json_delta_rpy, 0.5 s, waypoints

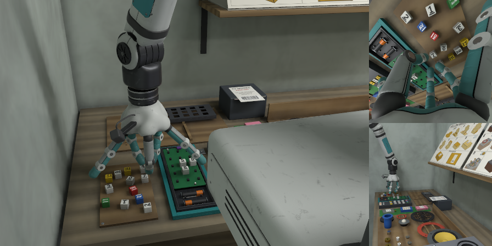R 481 241 875, 0 -1 -100, 100 -5 0, 23, tips 0 -20 147, 113 -37 129, 11 16 146, -11 16 147, -112 -36 129. Base. Camera -133 320 1289, 86 -23 -46, -25 -97 0

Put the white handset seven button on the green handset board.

{"arm": {"position": {"x": 2.4, "y": 8.8, "z": -31.9}, "rotation": {"roll": 0.2, "pitch": 0.1, "yaw": 0.5}, "grip": 0.14, "thumb": {"thumb_x": 0.0, "thumb_y": -0.2, "thumb_z": -0.1}, "index": {"index_x": 0.7, "index_y": 0.3, "index_z": -0.8}, "middle": {"middle_x": 0.1, "middle_y": 0.1, "middle_z": 0.0}, "ring": {"ring_x": 0.6, "ring_y": -0.6, "ring_z": 0.0}, "little": {"little_x": -0.3, "little_y": -0.1, "little_z": -0.3}}, "base": {"forward": 0.0, "left": -0.1, "turn_left": 0.0}}
